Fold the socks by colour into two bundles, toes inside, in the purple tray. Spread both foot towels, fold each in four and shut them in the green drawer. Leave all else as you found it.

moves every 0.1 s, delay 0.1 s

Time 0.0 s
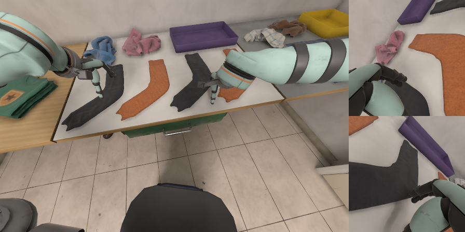C559 R536586333500600500512500599081t513490603i518589604m503590605e601522281 L443568328500600500488500401081t513510603i518411604m503410605e375537269 E507542

R501499499 L500498499
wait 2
R500498499
R500495498 L501495498
R500489498501500500500e498490497 L501489498501500500500e501489499
R501482498e496481495 L500482497e502480496
R501476497e496477493 L500477496e502477497
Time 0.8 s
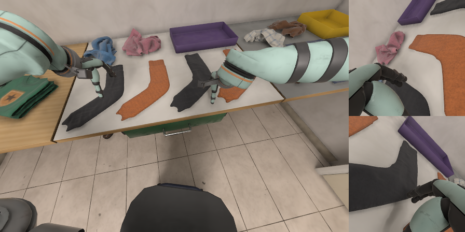C558 R536585334500600501512499599081t513490603i518589604m503590605e600520281 L443567329500600500488501401081t513510603i518411604m503410605e376535269 E507542

R500474497e495476493 L501474497e503478499
R500471500e495473492 L501471499e503476499
R501476500e495476493 L500476500e503479499
R501478499e495477494 L500478500e503480499
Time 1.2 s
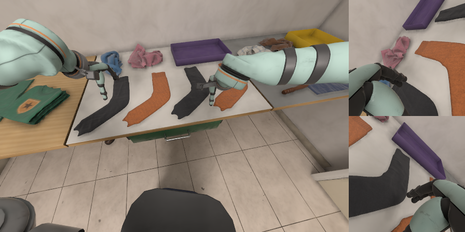C555 R537586341500600501512499599081t513490603i518589604m503590605e599521284 L444568336500600501488501401081t513510603i518411604m503410605e377536275 E507542

R501480499501500500500e496480495 L501480499501500500500e502483498
R501482499e496482495 L501482499e502485499
R501482499e496482496 L501482499500500500500e503484499
R500482499e495482496 L501481499e503482499
